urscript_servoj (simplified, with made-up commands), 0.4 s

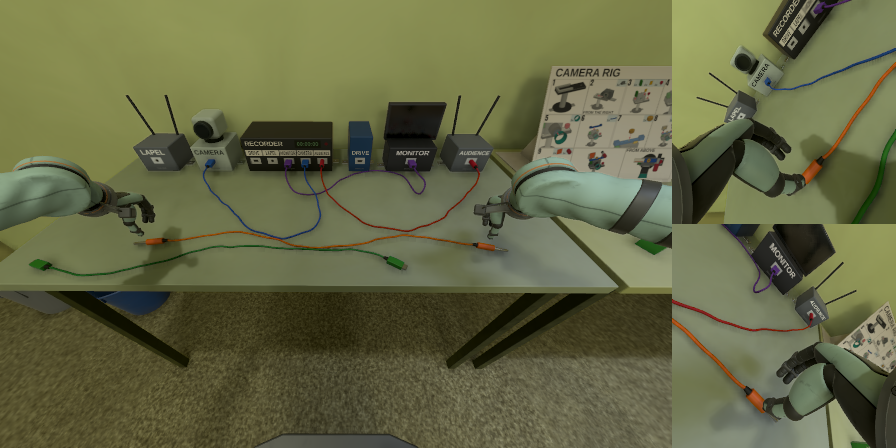R joints 85 85 -75 108 83 -84 91, 566 -363 71, -5 -13 -99, 95 -30 0, 31, tips 13 18 105, 18 61 105, 4 61 105. L joints 76 94 -70 98 87 -62 56, 573 459 73, -2 13 -99, -99 -13 0, 31, tips 13 -17 105, 17 -61 105, 4 -61 106. Torso joints 179. Base. Head 0 32. Camera 192 1 448, 72 0 -70, 0 -100 0
right: servoj([1.4901, 1.4823, -1.3098, 1.8931, 1.4512, -1.4625, 1.5929])
right: rq_move(157)
right: set_thumb([0.013, 0.018, 0.105])
right: set_index([0.018, 0.061, 0.105])
right: set_middle([0.004, 0.061, 0.105])
left: servoj([1.3318, 1.6377, -1.2182, 1.7049, 1.5130, -1.0769, 0.9719])
left: rq_move(156)
left: set_thumb([0.013, -0.017, 0.105])
left: set_index([0.017, -0.061, 0.105])
left: set_middle([0.004, -0.061, 0.106])
set_torso([0.179])
set_base([0.000, 0.000, 0.0000])
set_head([0.0017, 0.5599])

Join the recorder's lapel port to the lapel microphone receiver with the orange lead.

right: servoj([1.3908, 1.4762, -1.3221, 1.8837, 1.3244, -1.3371, 1.5580])
right: rq_move(169)
right: set_thumb([0.013, 0.019, 0.105])
right: set_index([0.018, 0.059, 0.105])
right: set_middle([0.004, 0.060, 0.105])
left: servoj([1.2604, 1.5774, -1.2375, 1.6535, 1.4107, -0.9919, 0.9983])
left: rq_move(166)
left: set_thumb([0.013, -0.018, 0.104])
left: set_index([0.018, -0.060, 0.105])
left: set_middle([0.004, -0.059, 0.105])
set_base([0.000, 0.000, 0.0001])
